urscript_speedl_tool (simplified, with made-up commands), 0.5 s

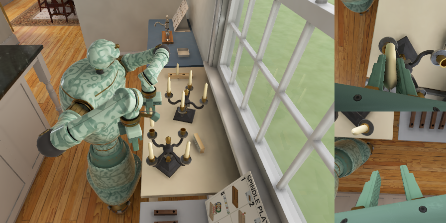R -121 631 510, 0 100 0, 32 0 -95, 34. L -80 740 787, 2 100 -3, 100 -2 6, 17. Base. Camera 1023, 0 68 74, 100 0 0

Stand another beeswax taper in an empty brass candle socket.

right: speedl(in_tool([0.000, 0.000, 0.000, 0.00, 0.00, 0.00]), a=5)
right: rq_move(177)
left: speedl(in_tool([-0.024, -0.004, 0.010, 0.00, 0.00, 0.00]), a=5)
left: rq_move(222)
set_base([0.000, 0.000, 0.000])
